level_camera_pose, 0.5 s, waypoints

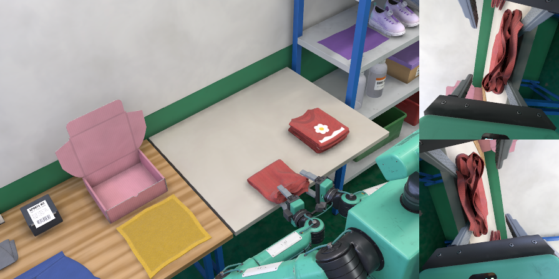R 242 1405 1213, -68 10 73, -6 -99 8, 75. L 147 1410 1147, -45 11 88, 6 99 -9, 75. Base. Camera 2243, -6 69 73, 100 9 0
R561851553432510573494401508075 L537852537455511588506599491075 B500500500

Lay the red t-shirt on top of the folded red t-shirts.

R557851558434530569483405524075 L533852542457530585517595475075
